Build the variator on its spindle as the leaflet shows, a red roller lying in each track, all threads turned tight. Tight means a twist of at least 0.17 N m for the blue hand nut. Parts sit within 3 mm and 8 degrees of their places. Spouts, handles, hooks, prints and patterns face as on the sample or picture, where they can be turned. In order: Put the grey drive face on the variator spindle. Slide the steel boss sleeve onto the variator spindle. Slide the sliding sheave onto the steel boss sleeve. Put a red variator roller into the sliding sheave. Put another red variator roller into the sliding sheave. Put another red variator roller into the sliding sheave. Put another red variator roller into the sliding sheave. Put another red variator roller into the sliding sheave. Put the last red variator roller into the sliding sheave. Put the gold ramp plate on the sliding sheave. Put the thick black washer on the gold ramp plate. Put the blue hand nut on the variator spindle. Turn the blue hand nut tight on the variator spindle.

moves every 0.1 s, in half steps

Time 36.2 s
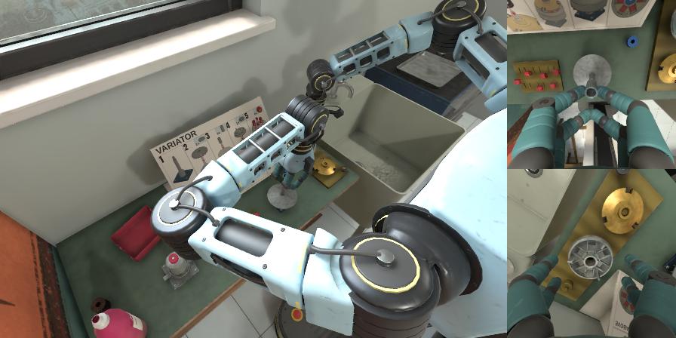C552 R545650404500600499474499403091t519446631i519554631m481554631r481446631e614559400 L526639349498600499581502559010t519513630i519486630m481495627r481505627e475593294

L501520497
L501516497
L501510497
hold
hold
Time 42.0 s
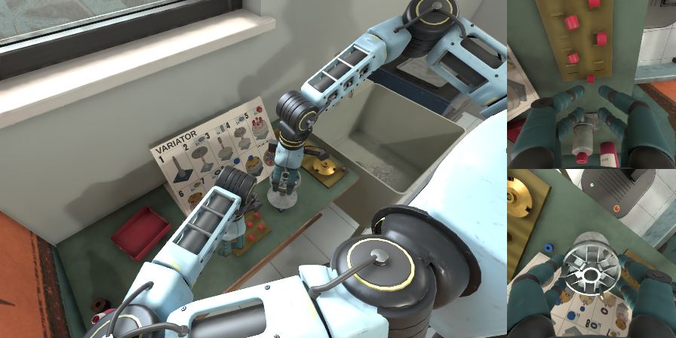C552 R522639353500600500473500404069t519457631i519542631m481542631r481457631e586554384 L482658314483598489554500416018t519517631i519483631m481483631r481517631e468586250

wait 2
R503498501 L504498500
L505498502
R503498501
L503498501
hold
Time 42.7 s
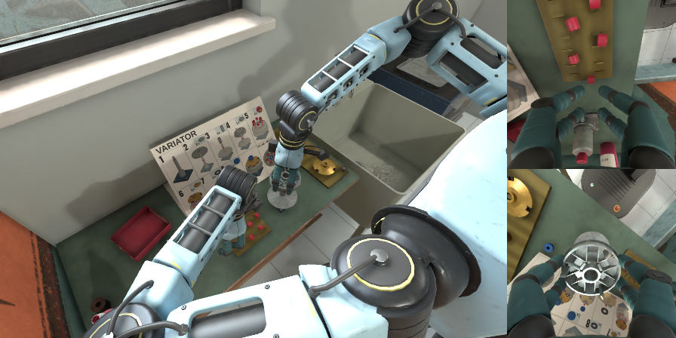C552 R522639353500600500473500404069t519457631i519542631m481542631r481457631e586555385 L482657314483598489554500416018t519517631i519483631m481483631r481517631e468586250

hold
R504504498
R504510498
R504516498
R504518498
R504522498
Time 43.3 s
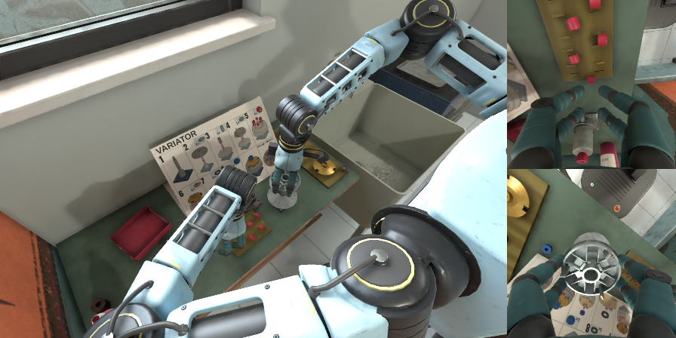C552 R523642353500600500473500404069t519457631i519542631m481542631r481457631e585556385 L482657314483598489554500416018t519517631i519483631m481483631r481517631e468586250

R504524498
R504524498
R503522501
R502516499
R502512499
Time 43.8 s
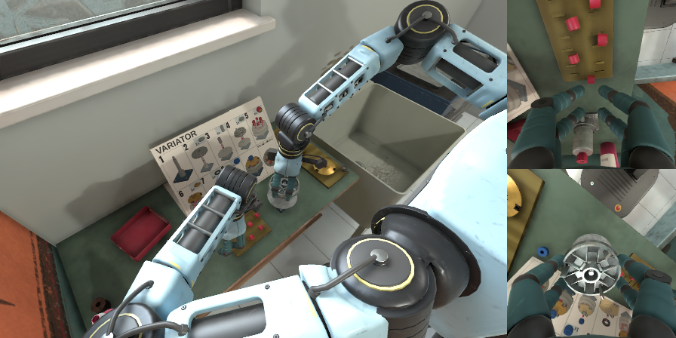C552 R523647353500600500473500404069t519457631i519542631m481542631r481457631e584558384 L482657314483598489554500416018t519517631i519483631m481483631r481517631e468586250

hold
hold
hold
hold
R503512501 L503512501
R503524501 L502526504
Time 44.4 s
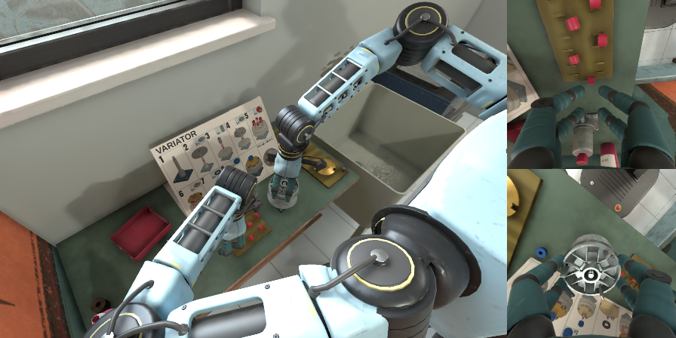C552 R523648353500600500473500404069t519457631i519542631m481542631r481457631e584559384 L482658315483598489554500416018t519517631i519483631m481483631r481517631e468586250

R503532501 L502534504
R502530499 L503532501
R504524498 L504526498
R504518498 L504518498
L502510499
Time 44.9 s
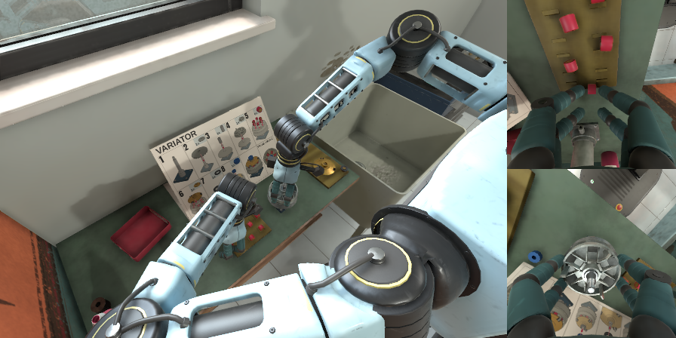C552 R523654353500600500473500404069t519457631i519542631m481542631r481457631e583562384 L482665315483598489554500416018t519517631i519483631m481483631r481517631e468588252

hold
hold
R502500499t500511499i501481498m501482498r501519498 Lt500495500i500505500m500505500r500495500
Rt500504500i500494500m500494500r500506500 Lt500492497i500513495m500513495r500487495
Rt500499500i500501500m500501500r500499500 Lt500496500i500504500m500505500r500496500
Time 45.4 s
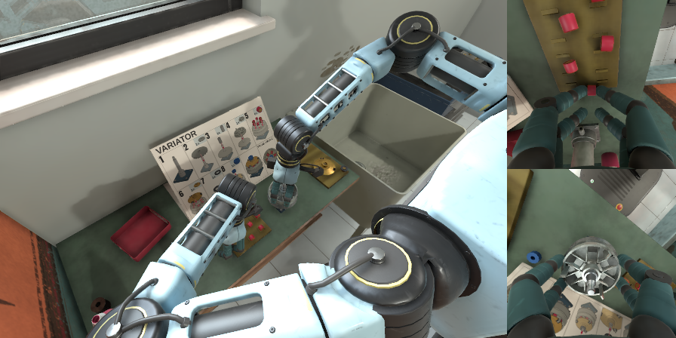C552 R523655353500600500473500404070t519456631i519543631m481543631r481456631e582563384 L482665315483598489554500416010t519513631i519487631m481487631r481513631e468589252

Rt500497500i500503500m500503500r500497500 Lt500490496i500516493m500516493r500484493
Rt500495500i500505500m500505500r500495500 Lt500482491i500527485m500524486r500476486
Rt500490500i500510500m500511500r500490500 Lt500480489i500530482m500525484r500474484
Rm500509500r500492500 Lt500483492i500526486m500519489r500480489
Rt499496500i500506500m500506500r500495500 Lt500485493i500524487m500517490r500483490
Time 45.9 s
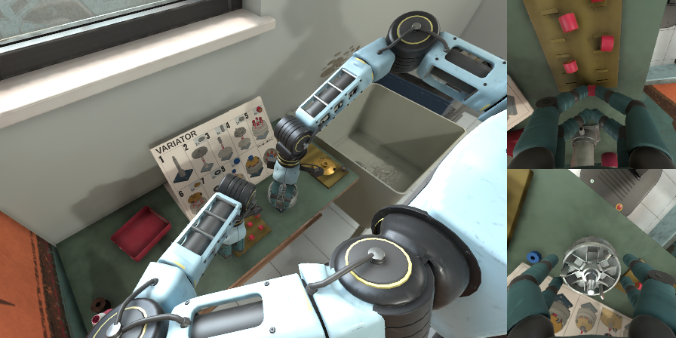C552 R523655353500600500473500404090t519446631i519553631m481553631r481447631e582563384 L482665315483598489554500416005t519511629i519489630m481495628r481505628e468589252

Lt500486494i500523488m500516491r500484491
Lt500487494i500522489m500515492r500485492
Lt500488495i500521490m500514493r500486493
Li500520490m500513493r500487493
Lt500489496i500519491m500512494r500488494
Li500518491r500489494
Lt500490496i500517492m500511495r500489495
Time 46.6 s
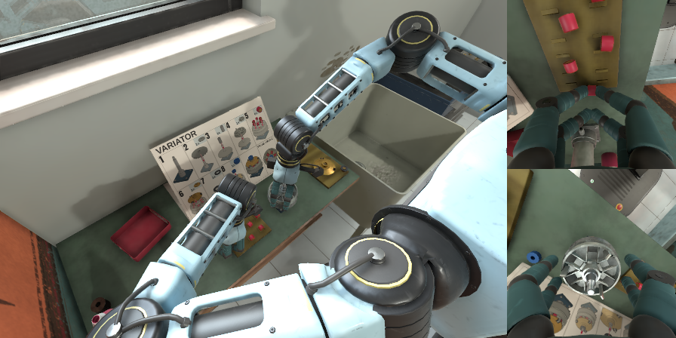C552 R523655353500600500473500404091t518446631i519554631m481554631r481447631e582563384 L482665315483598489554500416006t519511630i519489630m481494628r481505628e468589252

R504488498 Li500516493m500509496r500491496
R504470498 Lt500491496i500514493m500508496r500492496
R504446500500496500500t500505500i500496500m500496500r500505500 Lt500492497i500513494m500507497r500493497
R506424504500488500500 Lt500493497m500506497r500494497
R516422510500470500500t500505500 Li500512494
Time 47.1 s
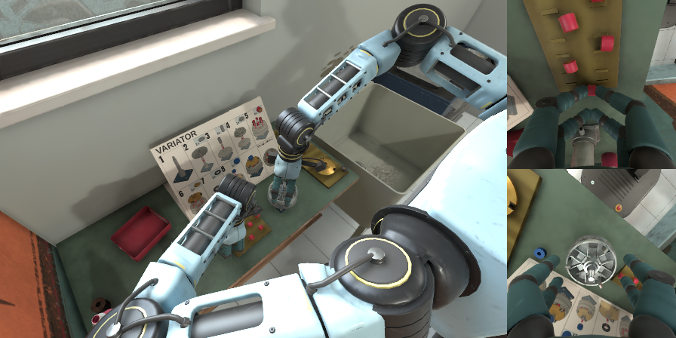C552 R523648353500600500476500403085t518450631i519552631m481551631r481449631e584559385 L482665315483598489554500416006t519511630i519489630m481494628r481506629e468589252

R531438523500446500500t500504500i500496500m500496500r500504500 Li500512495r500495497
R541464532500426500500i500496500m500496500
R548484537500416500500t500509500i500488500m500488500r500512500 Li500513495r500493497
R548496537500412500500t500501500i500498500m500498500r500501500 L503490501t500492497i500514494m500508497r500492497
R547502536501410497500t500499500 L502476499t500491497i500515493m500508496r500491496
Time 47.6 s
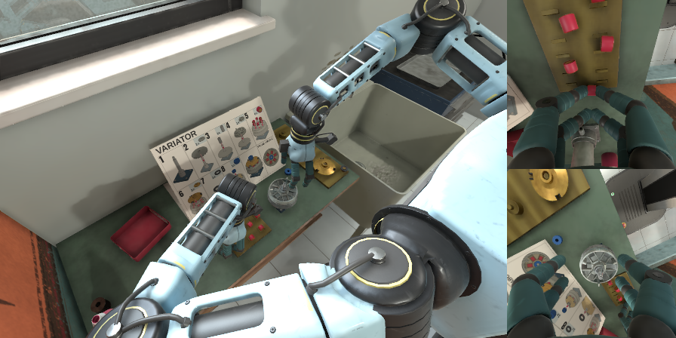C552 R530640359499600500524500403069t518457631i519543631m481543631r481458631e594556391 L482665315483598489554500416006t519512630i519489630m481494628r481506628e468589252

R546504534501410497500 L504450500
R544506533502410499500 L508424503500498500500t500492497i500514494r500493496
R543506531500410500500 L517406514500496500500t500493497i500512495m500506497r500494497
R541506532500410500500e540504519 L533398529500494500500t500494498i500511496m500504498r500496498
R540506530500410500500 L553410548499492498500t500495498i500510496m500503499r500497499
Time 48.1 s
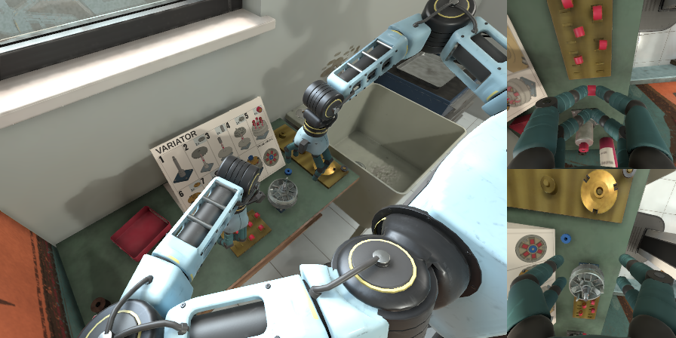C552 R539641366500600500578500438076t518454631i519546631m481546631r481454631e604558397 L484650317483598489555501417007t519512630i519489631m481494628r481506628e468585252

R538506531500410500500 L569430565499492498500i500509496
R537506529500410500500 L581450577499492498500m500503499r500497499e494504617
R538506531502410499500 L588464583501490497500m500502499r500497499
R539506528502410499500 L592470586502490499500t500495498i500508497r500498499
R539504528502410499500 L594472585502492499500e521492629
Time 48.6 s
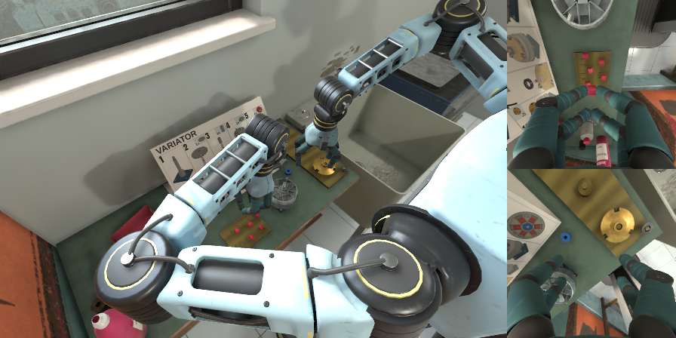C552 R546642372500600500600500492076t518454631i519546631m481546631r481454631e612559400 L498639331485598488560500420007t519512630i519489631m481493629r481507629e467586275

R539504528500410500500 L589478578502494499500e528484619
R540506530500410500500 L579488572501494497500e529474601
R540506530500410500500 L563502555e529480579
R540506530500410500500 L538516535i500509496m500503498r500497498e519490546
R540506530500410500500 L520520515
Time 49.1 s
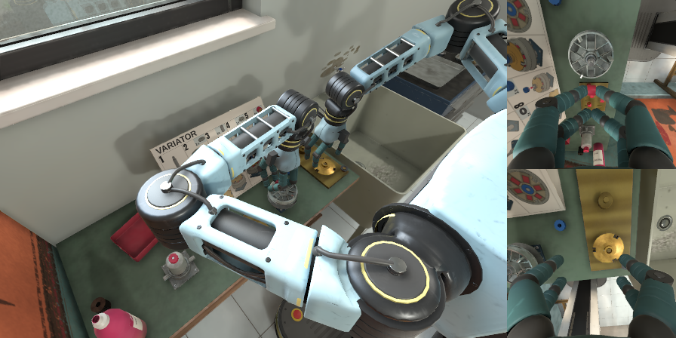C552 R554643379499600500584501554076t518454631i519546631m481546631r481454631e622560402 L514637346486598487564499423007t519512630i519488631m481493629r481507629e473582295

R540508530502410499500 L506516504
R541512532502410499500 Lt500493497i500511495m500505498r500495498
R544516533502410499500e545506502 L501502497502500499500t500492497i500513494m500507497r500493497
R544524533500412500500 L501500497t500491497i500514494m500508497r500492497
R540532530500416500500 Li500515493m500509496r500491496
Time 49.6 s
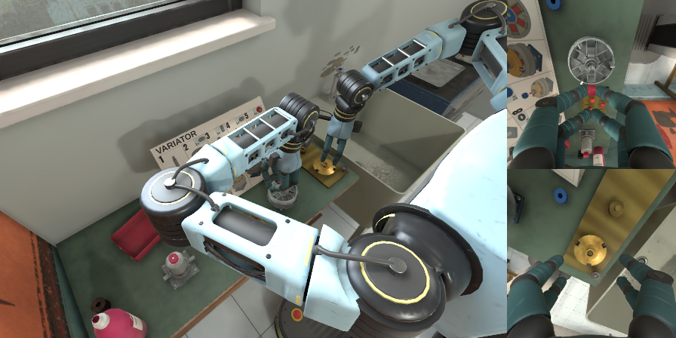C552 R563646386499600500528500596076t518454631i519546631m481546631r481454631e632562403 L516639347487598488564500423006t519512630i519489630m481494628r481506628e473583296

R531538523500428500500 Li500514494m500508497
R519540513502448499500 Lt500492497i500513494m500507497r500493497
R510532507502470499500 Lt500494497i500511495m500505498r500495498
R503520501502486499500 Lt500495498i500509497m500503499r500497499
Lt500496498i500508497m500502499r500498499
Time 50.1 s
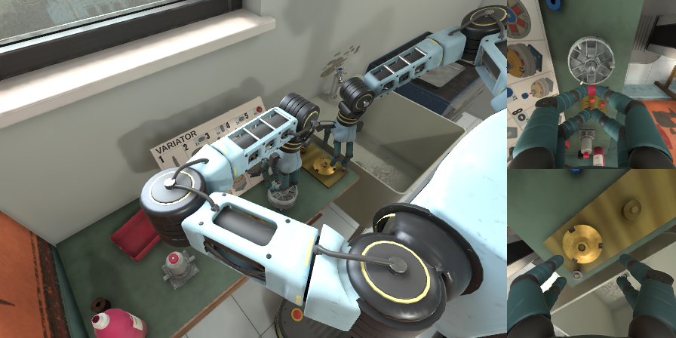C552 R567654390500600500492500600076t518454631i519546631m481546631r481454631e635566403 L516639347487598488564500423007t519512630i519489630m481494629r481506629e473583296

Lt500495498
Lr500497499
Lt500494498i500510496m500504498r500496498
Lt500493498i500511496m500505498r500495498
Lr500494498
R500498496 L499500498
L498500496t500494498i500510496m500504499r500496499
R498498496 Lt500496499i500508497m500501500r500499500
Lt500497499i500506498m500499500r500501500
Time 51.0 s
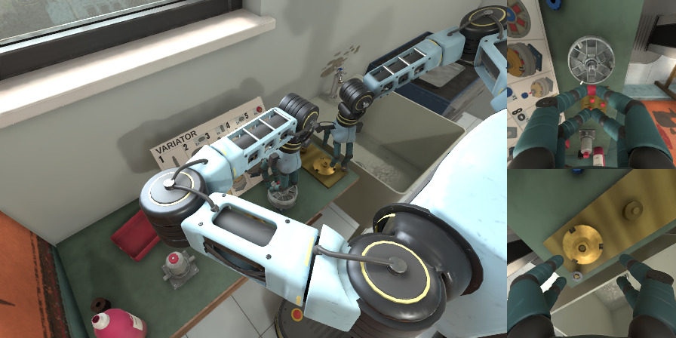C552 R567654389500600500492500600076t518454631i519546631m481546631r481454631e635566403 L515640347487598488564500423007t519512631i519489631m481493629r481506629e473583295

Lt500498499i500504498r500502500
Lt500498499m500498500r500502500
Li500503499m500498501r500502501
L502502499i500504498m500499500r500501500
L500518500t500495498i500508497m500503499r500497499
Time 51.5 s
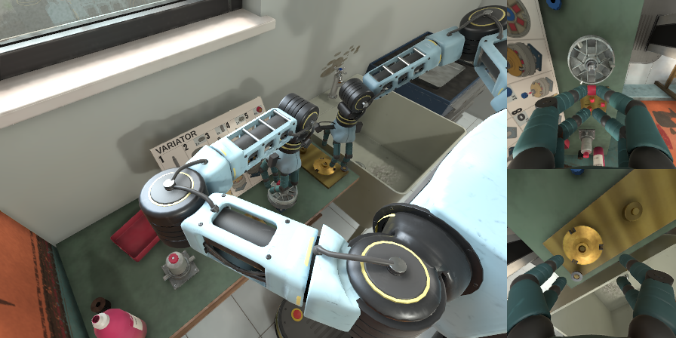C552 R567654389500600500492500600076t518454631i519546631m481546631r481454631e635566403 L515640347487598488564500423008t519512631i519488631m481491630r481509630e473583295

L499536498m500504498r500496498
L499546498t500494498i500509497m500505498r500495498
L499546498
L499540498m500504499
L501534497m500503499
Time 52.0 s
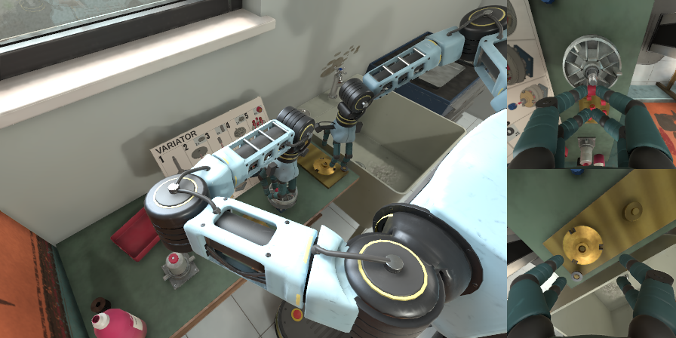C552 R567654389500600500492500600076t518454631i519546631m481546631r481454631e635566403 L515649347487598488564499423007t519512631i519488631m481493629r481507629e474586295

L502526499t500496499i500508497m500502500r500498500
L502518499t500497499i500506498m500501500r500499500
L501512497t500499500i500502500
Lt500501500i500499500m500499500r500501500
L499502498t500503500i500497500m500497500r500503500
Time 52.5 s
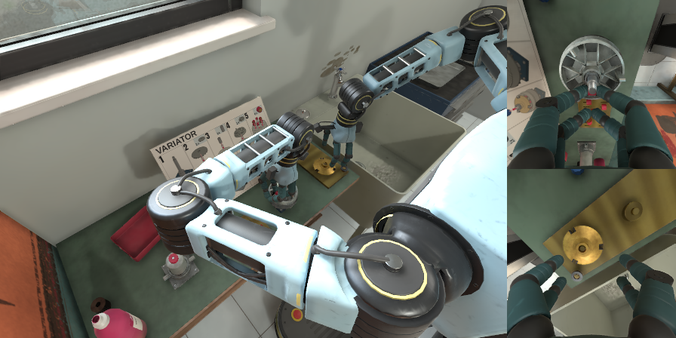C552 R567654389500600500492500600076t518454631i519546631m481546631r481454631e635566403 L515652347487598489564500423008t518513631i519488631m481492629r481508629e474588295

hold
hold
Lt500501500i500497501
hold
Li500496501
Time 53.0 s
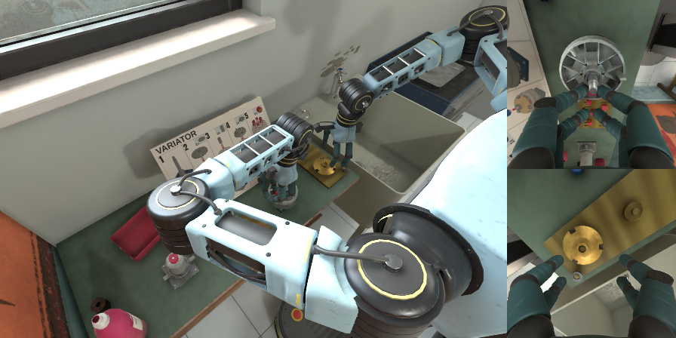C552 R567654389500600500492500600076t518454631i519546631m481546631r481454631e635566403 L515652347487598488564500423010t518514631i519488630m481490629r481510629e474588295

hold
Li500495501
Lt500501500
Li500495502
Lt500504500i500493502m500499500r500502500
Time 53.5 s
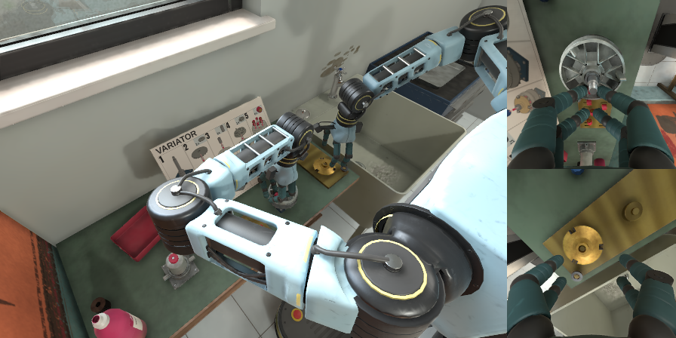C552 R567654389500600500492500600076t518454631i519546631m481546631r481454631e635566403 L515652347487598488564500423012t518514630i519486630m481490629r481510629e474588295

hold
Li500493502
Lt501503501i500495501
hold
hold
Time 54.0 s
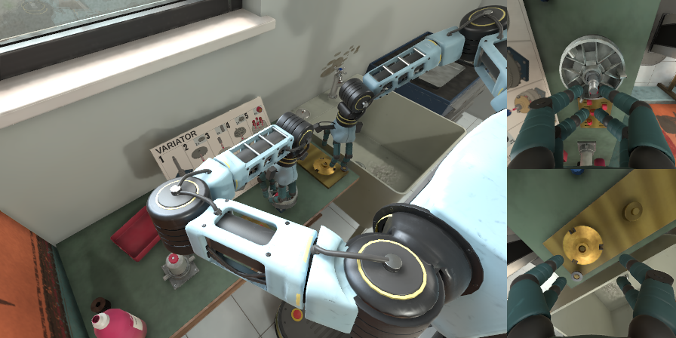C552 R567654389500600500492500600076t518454631i519546631m481546631r481454631e635566403 L515652347487598489564500423021t519518631i519480632m481489629r481512629e474588295

Lt500501500i500499500
L502492499
L504476500t500499500i500501500
L504454500m500499500
L504436498i500503500m500496501r500503501
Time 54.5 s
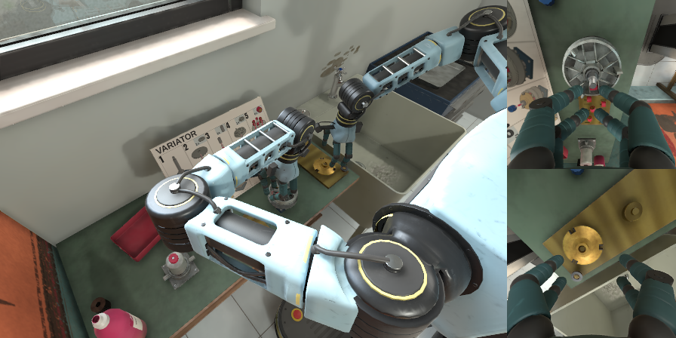C552 R567654389500600500492500600076t518454631i519546631m481546631r481454631e635566403 L516649348487598488564500423021t519518631i519481632m481489629r481512629e474587296

L492438486m500495501r500504501
L477458464501502502500r500504501
L459486440499506503500m500497501r500503501
L443512418499510503500m500498501r500502501
L432528404497512503500
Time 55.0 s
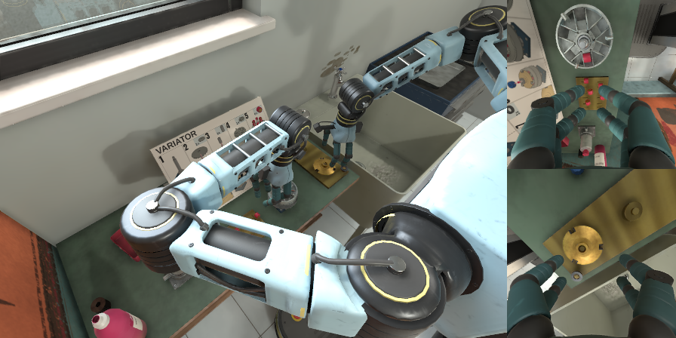C552 R567654389500600500492500600076t518454631i519546631m481546631r481454631e635566403 L508642338485598489561501420018t519517631i519483631m481484631r481516631e469583287

L428538395497514503500
L432546399497514503500m500499500r500501500
L443558414497512503500
L458564438
R502500499 L477560464498506501500
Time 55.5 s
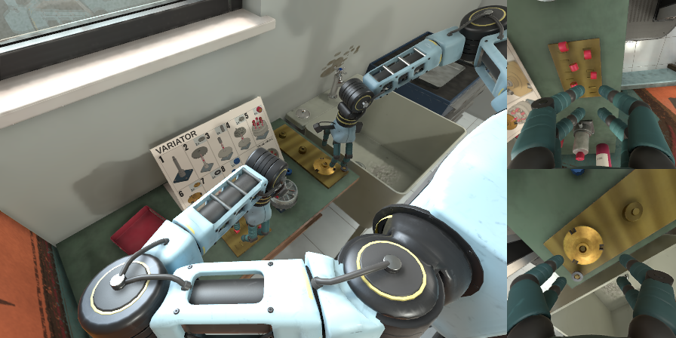C552 R567654389500600500492500600076t518454631i519546631m481546631r481454631e635566403 L496653320482598490554501416018t519517631i519483631m481483631r481517631e466584263

L491544484
L498524495
hold
hold
hold
L504512500
